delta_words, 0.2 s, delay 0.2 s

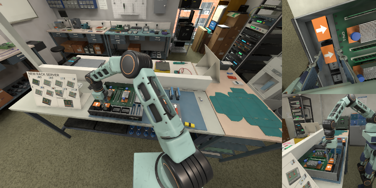R -286 624 459, 0 100 0, 12 0 99, 37. Base. Head -1 47. Camera 696, 0 73 68, 100 0 0

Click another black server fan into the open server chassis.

R up 3 open 15 B500500500
